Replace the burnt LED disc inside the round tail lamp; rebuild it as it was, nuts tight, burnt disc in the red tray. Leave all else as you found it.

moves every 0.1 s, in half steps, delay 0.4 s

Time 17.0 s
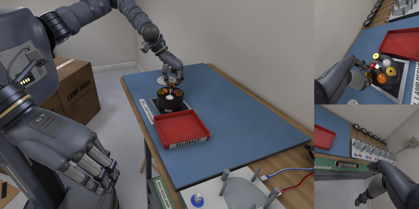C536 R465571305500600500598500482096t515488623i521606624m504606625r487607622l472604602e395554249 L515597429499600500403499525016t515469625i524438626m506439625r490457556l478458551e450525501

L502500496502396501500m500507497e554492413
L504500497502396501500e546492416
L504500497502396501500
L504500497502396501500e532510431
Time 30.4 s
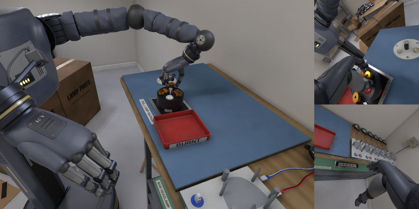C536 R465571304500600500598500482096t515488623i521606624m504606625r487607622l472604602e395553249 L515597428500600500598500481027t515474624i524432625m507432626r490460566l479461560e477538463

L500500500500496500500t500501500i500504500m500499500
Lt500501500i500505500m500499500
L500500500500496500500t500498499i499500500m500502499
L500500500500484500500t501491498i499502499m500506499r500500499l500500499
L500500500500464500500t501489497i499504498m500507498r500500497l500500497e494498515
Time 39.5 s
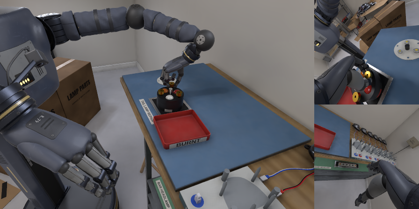C536 R465571304500600500598500482096t515488623i521606624m504606625r487607622l472604602e395553249 L515597428500600500599500487016t515468624i525436625m506438625r490460563l479461557e477538464

L499498502498388499500r500499497l500500498e439492595
L499498502498388499500l500499498
L500500500500390500500
L498498499498396499500e436486566
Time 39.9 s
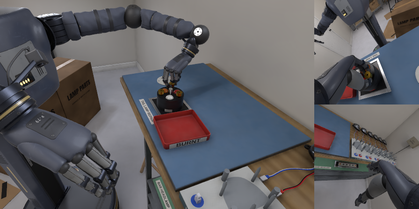C536 R465571304500600500598500482096t515488623i521606624m504606625r487607622l472604602e395553249 L515597428500600501581499558016t515468624i524437626m506438625r490460560l479460554e471540478

L498498499499404497500r499499499l500499499e446470548
L498500499500414500500
L498500499500424500500e469470520
L498500499500430500500r500498499
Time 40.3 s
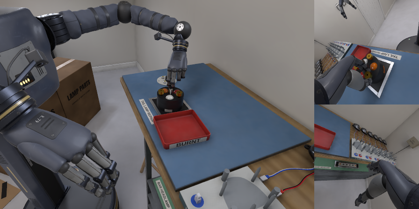C536 R465571304500600500598500482096t515488623i521606624m504606625r487607622l472604602e395553249 L515597429499600501513499599016t515469624i524437626m506439625r491459557l479459552e458538496

L498500499500432500500e487486507
L498500499499432502500e495506506
L499500497499430502500e503522504
L499500497500426500500e513530496
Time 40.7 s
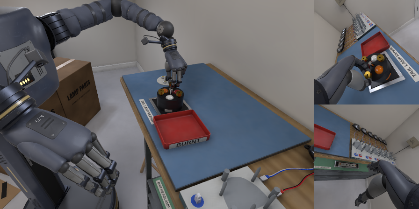C536 R465571304500600500598500482096t515488623i521606624m504606625r487607622l472604602e395553249 L515597429500600501450499587016t515469624i524437625m506439625r490459556l478458551e449532504

L501500498500416500500e526528484
L501500498502404501500
L501500498502394501500
L501500498502388501500
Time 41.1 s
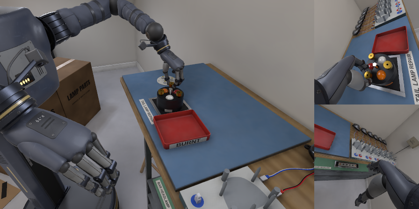C536 R465571304500600500598500482096t515488623i521606624m504606625r487607622l472604602e395553249 L515597428499600500415499552016t514469624i524437625m506439625r490457556l478458551e448532505

L501500498502388501500e570480413
L503500499502388501500
L503500499502386501500t505483494m500507497e557490408
L501500498503386504500e546474407
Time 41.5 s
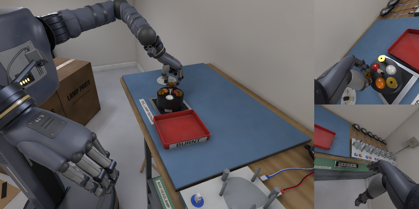C536 R465571304500600500598500482096t515488623i521606624m504606625r487607622l472604602e395553249 L515597428500600499401500487016t514469624i524437625m506439625r490457556l478458551e456535498

L501500498503388504500e536454406
L501500498501390503500e526460416
L501500498501408503500e515472436
L501500498501434503500
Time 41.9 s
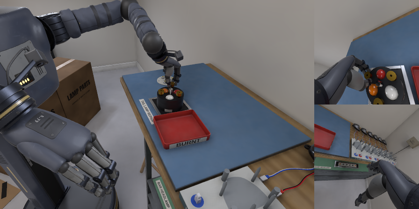C536 R465571304500600500598500482096t515488623i521606624m504606625r487607622l472604602e395553249 L515597428501600499442500418016t514469624i524437625m506439625r490457556l478458551e469533481

L500498500499464502500e506498480
L500500500499486502500
hold
hold
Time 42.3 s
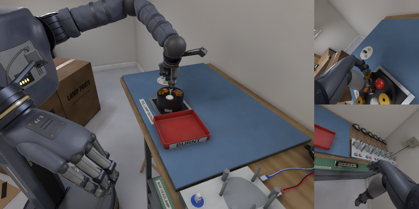C536 R465571304500600500598500482096t515488623i521606624m504606625r487607622l472604602e395553249 L515597428501600500514500401016t515469624i524437625m506438625r490457556l478458551e474525464

Lt503487496i499507498m500506498
L500500500499504502500t501495499i499503499m500502499
L500500500499518502500t500501500i500499500m500499500
L500500500499534502500t500502500i500498500m500498500
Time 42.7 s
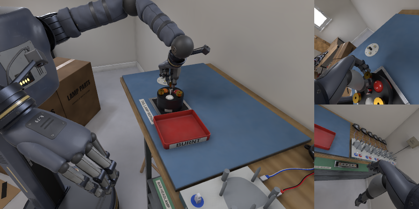C536 R465571304500600500598500482096t515488623i521606624m504606625r487607622l472604602e395553249 L515597428501600500530500405016t515469624i524437625m506438625r490457556l478458551e475525461

L500500500499564502500t500503500i500497500m500497500
L500500500499592502500t500503500i500496500m500496500e479476541
L498500499500606500500i500497500
L497500501500608500500
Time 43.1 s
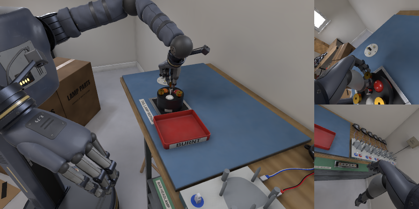C536 R465571304500600500598500482096t515488623i521606624m504606625r487607622l472604602e395553249 L515597428501600500525500403018t514470624i524436625m506438625r490457556l478458551e475524462

L497500501500608500500m500499500r500502504l501502502e458492575
L498500499500606500500r500501504l500502505e454514589
L498500499500606500500t501501500r500502507l501502505
L499500502500606500500l500501502
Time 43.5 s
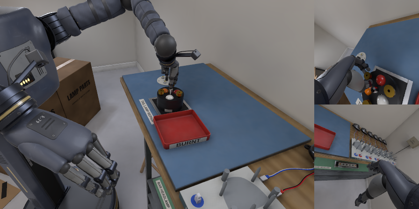C536 R465571304500600500598500482096t515488623i521606624m504606625r487607622l472604602e395553249 L515597428500600500465500406025t514473624i524432625m506433625r490457556l478458551e471520470

L501498503498604499500r500500503l500500502
L501500503498598499500r500500502l500500502e442520564
L501500503498588499500r500500502
L502500501500576500500r500500502l501500502
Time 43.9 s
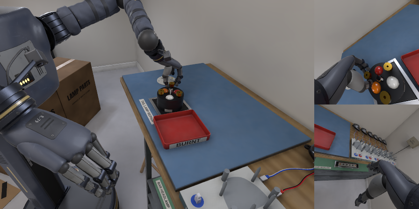C536 R465571304500600500598500482096t515488623i521606624m504606625r487607622l472604602e395553249 L515597428499600500408499460027t515474624i524432625m506432625r490459561l478461555e461523488

L504500502500570500500
L502500501500568500500r500500501
L501498503498568499500l500500501
L501500503498568499500
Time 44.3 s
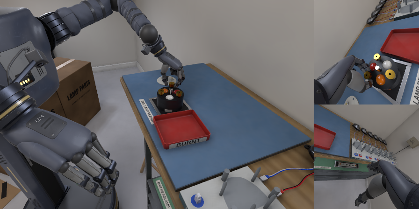C536 R465571304500600500598500482096t515488623i521606624m504606625r487607622l472604602e395554249 L515597428500600501405500531027t515474624i524432625m506432625r490459565l478461558e450527502

L502500501500570500500
L500500500500576500500
L501500498500580500500
L501500498500590500500e545516461
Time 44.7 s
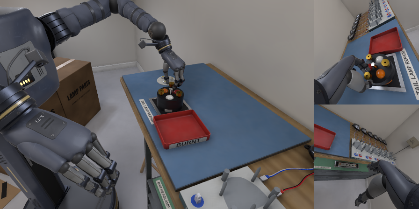C536 R465571304500600500598500482096t515488623i521606624m504606625r487607622l472604602e395554249 L515597428500600501432499573027t515474624i524432625m506432625r490459566l479461559e448530504

L500500500500600500500
L501500498498606499500
L501502498500608500500e566510417
L498504499502610501500
